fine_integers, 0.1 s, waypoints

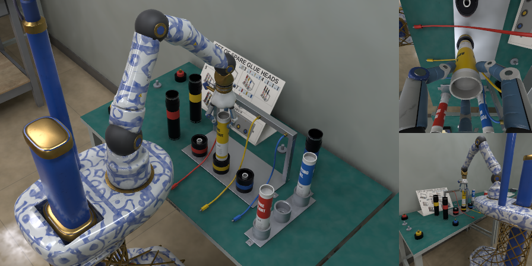R 470 -13 983, 0 0 -100, 88 -47 0, 40, tips 0 -27 146, 24 14 146, -26 15 146. Base. Camera -464 -932 2132, 49 55 -68, 74 -67 0
46980,-1318,98273,26903,16142,7,4042,0,-2673,14580,2380,1444,14627,-2593,1520,14630,0,0,0

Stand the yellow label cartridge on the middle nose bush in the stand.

47026,-1251,98300,27301,15428,-62,4181,0,-2707,14568,2384,1475,14656,-2597,1499,14662,-1,-51,-1
